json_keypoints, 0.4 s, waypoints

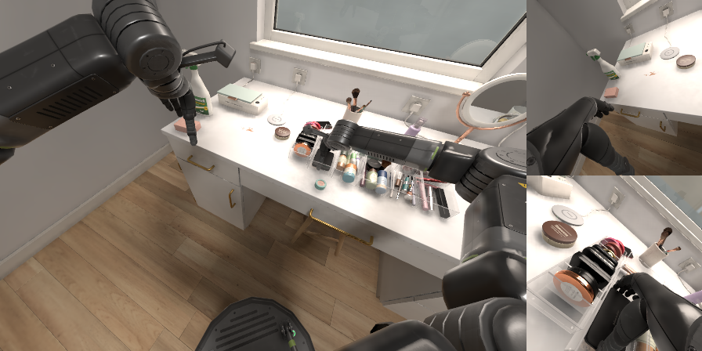R 589 -433 16, 6 0 -100, 81 -59 5, 96, tips 16 -24 118, 21 96 125, 3 97 125, -13 97 122, -27 91 109. L 558 18 250, 0 0 -100, -100 0 0, 96, tips 15 12 123, 21 -106 124, 4 -106 125, -13 -107 122, -28 -104 102. Camera 157 -27 508, 61 -22 -76, -29 -96 5
{"right": {"points": [581.3, -432.7, 135.3, 542.0, -399.0, 12.4, 635.7, -467.2, 18.6], "thumb": [16.0, -24.3, 118.1], "index": [21.5, 96.4, 125.5], "middle": [3.0, 96.6, 124.5], "ring": [-13.1, 96.9, 121.9], "little": [-26.8, 91.1, 108.5]}, "left": {"points": [557.9, 18.3, 369.9, 499.6, 18.4, 250.1, 615.6, 18.6, 249.8], "thumb": [15.1, 12.0, 123.1], "index": [21.1, -105.7, 124.2], "middle": [4.0, -106.2, 125.3], "ring": [-12.5, -106.9, 121.5], "little": [-28.1, -104.4, 102.2]}}

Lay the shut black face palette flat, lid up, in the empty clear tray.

{"right": {"points": [581.2, -432.6, 149.3, 542.0, -399.0, 26.4, 635.6, -467.2, 32.7], "thumb": [16.2, -23.1, 118.6], "index": [21.4, 93.6, 126.0], "middle": [2.9, 94.5, 124.6], "ring": [-13.1, 96.5, 121.8], "little": [-27.1, 93.4, 107.7]}, "left": {"points": [558.2, 18.5, 369.6, 499.9, 18.6, 249.7, 615.9, 18.8, 249.4]}}
